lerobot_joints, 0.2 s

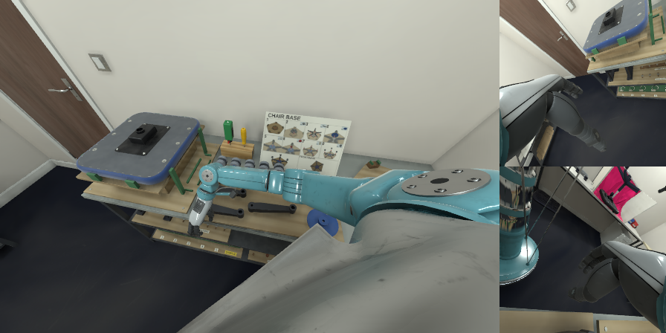R joints 42 17 -58 71 78 -73 -77, 402 -48 100, 1 0 -100, -37 93 -1, 44, tips 15 17 125, 21 76 125, 4 76 125. L joints -8 54 30 129 58 -88 17, 366 422 349, 0 0 -100, -100 0 0, 96, tips 15 12 123, 21 -106 124, 4 -106 125. Torso joints 444. Base. Head -34 48. Camera 96 -44 719, 55 -37 -74, -56 -83 0
{"right_j1.pos": 42.4, "right_j2.pos": 17.4, "right_j3.pos": -58.1, "right_j4.pos": 70.5, "right_j5.pos": 77.9, "right_j6.pos": -72.7, "right_j7.pos": -77.2, "right_grip.pos": 45, "right_thumb_x.pos": 14.6, "right_thumb_y.pos": 17.4, "right_thumb_z.pos": 124.6, "right_index_x.pos": 21.1, "right_index_y.pos": 76.2, "right_index_z.pos": 125.4, "right_middle_x.pos": 4.4, "right_middle_y.pos": 75.6, "right_middle_z.pos": 125.4, "left_j1.pos": -8.0, "left_j2.pos": 54.2, "left_j3.pos": 30.3, "left_j4.pos": 129.5, "left_j5.pos": 57.7, "left_j6.pos": -88.5, "left_j7.pos": 16.7, "left_grip.pos": 100, "left_thumb_x.pos": 15.2, "left_thumb_y.pos": 12.0, "left_thumb_z.pos": 123.1, "left_index_x.pos": 21.2, "left_index_y.pos": -105.7, "left_index_z.pos": 124.2, "left_middle_x.pos": 4.1, "left_middle_y.pos": -106.2, "left_middle_z.pos": 125.3, "t1.pos": 443.7, "forward.pos": 0.0, "left.pos": 0.0, "turn_left.pos": 0.0, "pan.pos": -34.1, "tilt.pos": 48.0}

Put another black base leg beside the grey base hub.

{"right_j1.pos": 38.7, "right_j2.pos": 21.7, "right_j3.pos": -54.7, "right_j4.pos": 76.2, "right_j5.pos": 72.9, "right_j6.pos": -65.0, "right_j7.pos": -62.0, "right_grip.pos": 46, "right_thumb_x.pos": 14.8, "right_thumb_y.pos": 17.3, "right_thumb_z.pos": 124.6, "right_index_x.pos": 21.2, "right_index_y.pos": 76.1, "right_index_z.pos": 125.4, "right_middle_x.pos": 4.5, "right_middle_y.pos": 75.9, "right_middle_z.pos": 125.3, "left_j1.pos": -8.0, "left_j2.pos": 54.2, "left_j3.pos": 30.3, "left_j4.pos": 129.4, "left_j5.pos": 57.7, "left_j6.pos": -88.5, "left_j7.pos": 16.7, "left_grip.pos": 100, "left_thumb_x.pos": 15.2, "left_thumb_y.pos": 12.0, "left_thumb_z.pos": 123.1, "left_index_x.pos": 21.2, "left_index_y.pos": -105.7, "left_index_z.pos": 124.2, "left_middle_x.pos": 4.1, "left_middle_y.pos": -106.2, "left_middle_z.pos": 125.3, "t1.pos": 443.7, "forward.pos": -0.1, "left.pos": -0.3, "turn_left.pos": 0.0, "pan.pos": -34.0, "tilt.pos": 48.0}
